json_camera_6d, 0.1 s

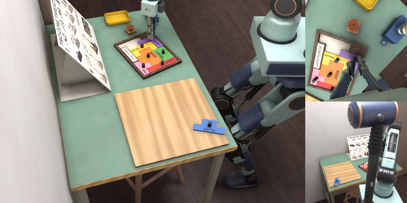R -5 -297 1506, -2 65 76, 38 -70 61, 11. Base. Camera 980, 1 -66 -75
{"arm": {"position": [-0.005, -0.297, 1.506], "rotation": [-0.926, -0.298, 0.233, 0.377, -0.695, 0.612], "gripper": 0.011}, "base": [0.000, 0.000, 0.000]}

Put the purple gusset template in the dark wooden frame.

{"arm": {"position": [-0.005, -0.296, 1.507], "rotation": [-0.926, -0.298, 0.232, 0.377, -0.695, 0.612], "gripper": 0.000}, "base": [0.000, 0.000, 0.000]}
